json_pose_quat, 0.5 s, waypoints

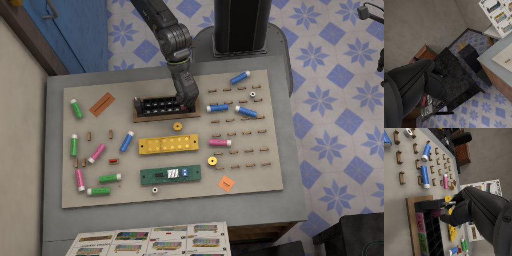R 435 -244 78, 24 -34 -91, 82 57 0, 5, tips 13 27 105, 13 52 105, 6 38 53, -8 36 47, -18 35 43. L 524 228 348, 1 0 -100, -100 0 -1, 13, tips 13 -21 105, 13 -58 105, 5 -36 63, -8 -34 56, -18 -33 50. Base. Camera 960 -183 1364, -32 -3 -95, 7 100 -6
{"right": {"position": [0.435, -0.244, 0.078], "rotation": [0.188, 0.454, 0.866, -0.098], "gripper": 0.005, "thumb": [0.013, 0.027, 0.105], "index": [0.013, 0.052, 0.105], "middle": [0.006, 0.038, 0.053], "ring": [-0.008, 0.036, 0.047], "little": [-0.018, 0.035, 0.043]}, "left": {"position": [0.524, 0.228, 0.348], "rotation": [0.004, -0.707, 0.707, -0.004], "gripper": 0.013, "thumb": [0.013, -0.021, 0.105], "index": [0.013, -0.058, 0.105], "middle": [0.005, -0.036, 0.063], "ring": [-0.008, -0.034, 0.056], "little": [-0.018, -0.033, 0.050]}, "base": [0.000, 0.000, 0.000]}

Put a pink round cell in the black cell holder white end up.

{"right": {"gripper": 0.011, "thumb": [0.013, 0.023, 0.105], "index": [0.013, 0.056, 0.105], "little": [-0.018, 0.034, 0.043]}, "left": {"middle": [0.005, -0.037, 0.062]}}
